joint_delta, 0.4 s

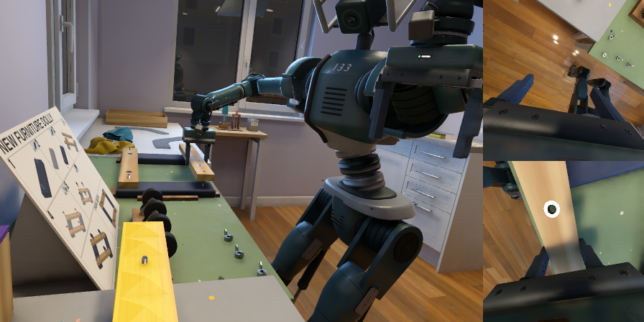R joints 71 81 -89 115 -101 75 -54, 364 -382 72, 1 0 -100, 100 -1 1, 55. L joints 52 123 -32 131 -59 94 -145, 221 412 320, 0 0 -100, 28 -96 0, 110. Torso joints 386. Base. Camera 594 767 370, -32 -92 -23, -95 30 11

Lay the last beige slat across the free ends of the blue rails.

R490494495494490488505489 L500500499500500500500500 B500500500
